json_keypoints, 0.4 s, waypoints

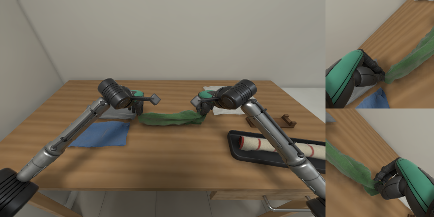R 533 -162 968, 15 -1 -99, 97 17 15, 0, tips 16 43 122, 23 54 125, 4 52 124, -13 49 122, -28 51 109. L 535 96 968, 14 0 -99, -98 13 -14, 0, tips 13 -42 125, 19 -53 126, 4 -49 126, -13 -47 122, -28 -49 109. Base. Head 0 35. Camera 129 0 1336, 76 0 -65, 0 -100 0
{"right": {"points": [514.4, -160.0, 1087.1, 522.8, -163.3, 967.0, 542.3, -159.8, 969.9], "thumb": [15.6, 42.8, 122.2], "index": [23.5, 54.3, 125.3], "middle": [4.3, 52.1, 124.4], "ring": [-12.8, 48.7, 121.7], "little": [-28.0, 50.9, 109.3]}, "left": {"points": [517.6, 95.8, 1086.5, 524.9, 97.0, 966.3, 544.5, 94.5, 969.1], "thumb": [13.3, -42.4, 125.4], "index": [18.6, -52.6, 126.1], "middle": [3.9, -48.5, 126.2], "ring": [-12.7, -47.2, 121.8], "little": [-27.5, -48.6, 109.4]}, "base": [0.0, 0.0, 0.000], "head": [0.000, 0.618]}

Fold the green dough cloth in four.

{"right": {"points": [481.0, -159.8, 1064.5, 496.0, -162.9, 945.1, 515.3, -159.4, 949.1], "thumb": [18.0, 61.4, 113.7], "index": [20.4, 40.2, 119.1], "middle": [4.6, 47.4, 122.1], "ring": [-12.8, 49.4, 121.7], "little": [-27.9, 51.1, 109.3]}, "left": {"points": [483.3, 96.6, 1063.8, 497.4, 97.6, 944.2, 517.0, 95.0, 948.2], "thumb": [17.7, -70.6, 113.8], "index": [19.0, -35.1, 119.1], "middle": [4.5, -41.1, 122.4], "ring": [-12.7, -47.1, 121.8], "little": [-27.4, -48.6, 109.4]}, "base": [0.1, 0.0, 0.000], "head": [0.002, 0.618]}
